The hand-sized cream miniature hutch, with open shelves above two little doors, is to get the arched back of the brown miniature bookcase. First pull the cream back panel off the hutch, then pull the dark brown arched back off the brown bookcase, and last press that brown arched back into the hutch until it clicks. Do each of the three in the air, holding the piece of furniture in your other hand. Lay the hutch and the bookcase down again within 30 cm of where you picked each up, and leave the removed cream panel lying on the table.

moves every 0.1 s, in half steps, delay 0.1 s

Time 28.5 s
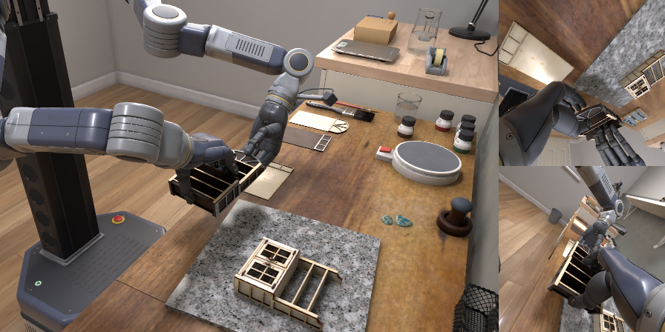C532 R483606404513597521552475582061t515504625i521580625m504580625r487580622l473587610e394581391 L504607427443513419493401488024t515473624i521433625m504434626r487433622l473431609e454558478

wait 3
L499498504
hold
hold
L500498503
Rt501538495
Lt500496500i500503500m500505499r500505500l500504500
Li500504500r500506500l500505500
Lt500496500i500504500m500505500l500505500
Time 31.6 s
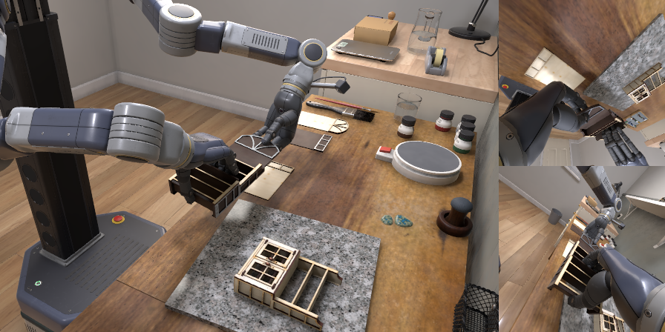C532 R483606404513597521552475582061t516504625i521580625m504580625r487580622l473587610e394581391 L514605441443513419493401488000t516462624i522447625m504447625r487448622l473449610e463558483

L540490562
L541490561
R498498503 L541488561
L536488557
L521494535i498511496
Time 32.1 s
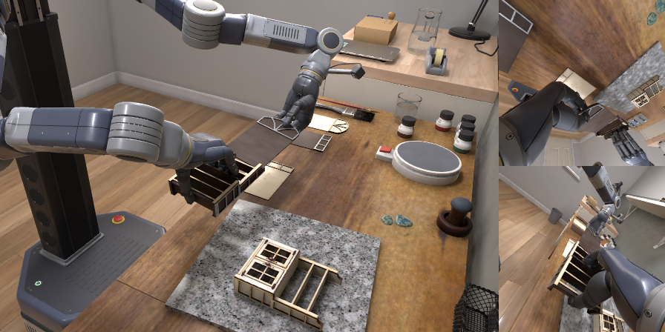C532 R483606404513597520552476582061t516504625i521580625m504580625r487580622l473587610e394581391 L526602458443513419493401488000t516462624i522446625m504447625r487449622l473449610e475556493

L504498511
L497498500
hold
hold
hold
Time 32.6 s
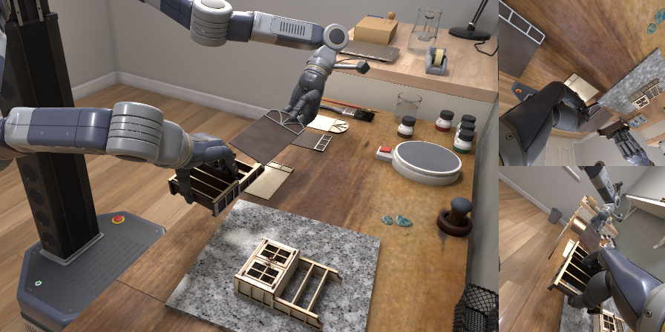C532 R483606404513597520552476582061t516504625i521580625m504580625r487580622l473587610e394581391 L528602462443513419493401488000t516461624i520445625m504448625r487450621l473449610e478556496

R510500497499512502500 L504496514t500482493i500512495r501501500
R521504493500526503500 L510492526498498496500
R528504497500532503500 L506484528496494489500
R533502501498534503500e502502501 L496478525494490485500
R534502502498534503500e502500501 L491476524495488481500
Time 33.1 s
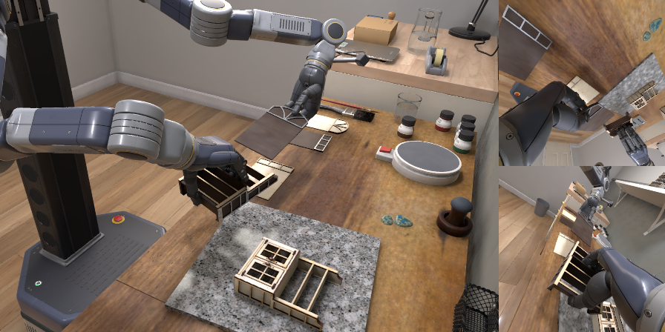C532 R488607403515597517567477570061t516504625i521580625m504580625r487580622l473587610e394583392 L530599466447515417488401490000t516462624i521446625m504448625r488450622l473449610e478556496

R536502500499534502500 L490476523495488481500
R536504500499534502500 L490476523493488479500
R536504500498534503500 L490478523495488481500
R536504503498534503500 L493484515496494489500
R536504503499534502500
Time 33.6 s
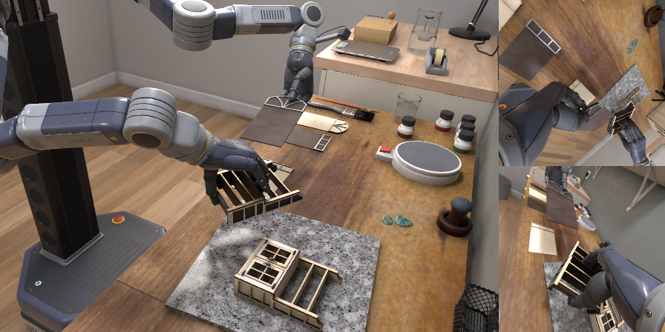C532 R498608402516598511586481547061t516504625i521580625m504580625r487580622l473587610e395583393 L529594472459520411472404492000t516462624i521446625m504448625r488450622l473449610e469556487

R537504501499536502500
R537502501498536503500 L499500502500500500500t499482492m501505498r500501500
R536502500498534503500e524488502
R534502502499534502500e526488503
R536502500499534502500
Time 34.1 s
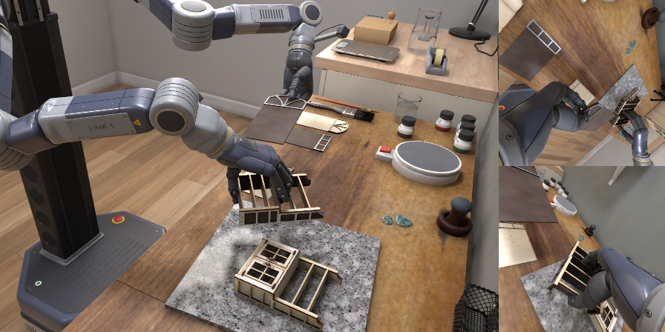C532 R509610402515599504598484513061t516504625i521580625m504580625r487580622l473587610e400582394 L528593472460519410471405492000t516462624i521446625m505447625r488449622l473449610e469556487

R534504502498534503500
R536502503498536503500
R537502501499536502500
R536502500499534502500
R536504500500534503500
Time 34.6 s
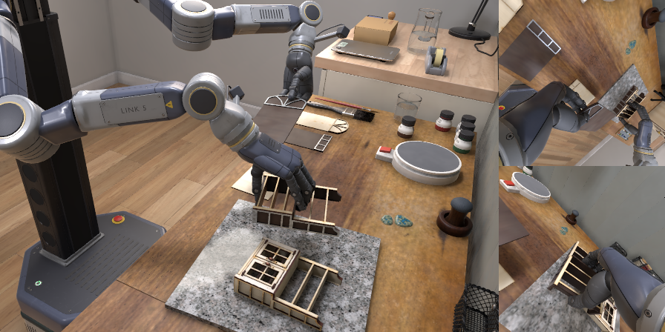C532 R519611402513599499598487483061t516504625i521580625m504580625r487580622l473587610e410579398 L528593472460519410471405492000t516462624i521446625m505447625r488449622l473449610e469556487

R533506501499532502500
R527514501498526503500
R517528501499518502500
R509538502498510499500
R502546501500506500500e507506511
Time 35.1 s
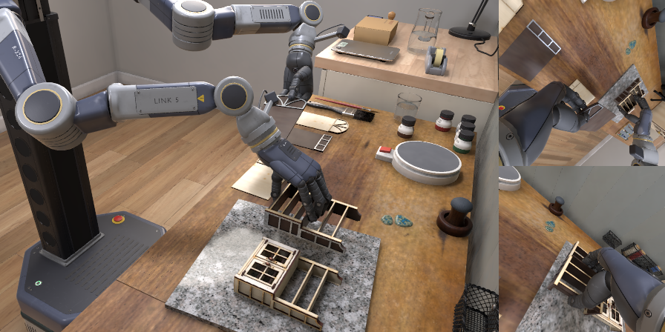C532 R527617401510599495590489457061t516504625i521580625m504580625r487580622l473587610e420576405 L528593472460519410471405492000t516462624i521446625m505447625r488449622l473449610e469556487

R499548502500502500500
R497538500
R499526502
R499510502
hold
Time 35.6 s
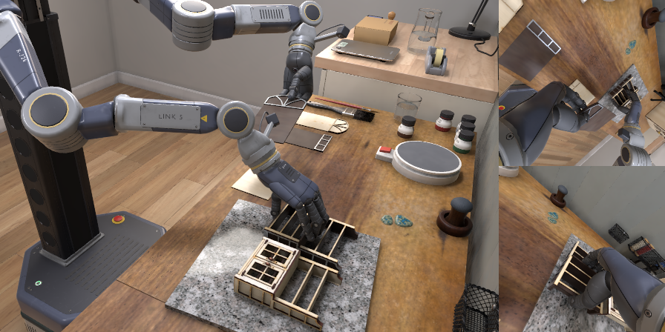C532 R528627402509599495589489456061t516504625i521580625m504580625r487580622l473587610e420579407 L528593472460519410471405492000t516462624i521446625m505447625r488449622l473449610e469556487

hold
hold
hold
L498500499
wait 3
Rt499519500i500488499m500493499r501496500
Rt500501500i500499500m500499500r500499500l500501500
Rt500499500i500502500m500501500r500502500
Rt500498500i500503500m500503500r500503500l500503499
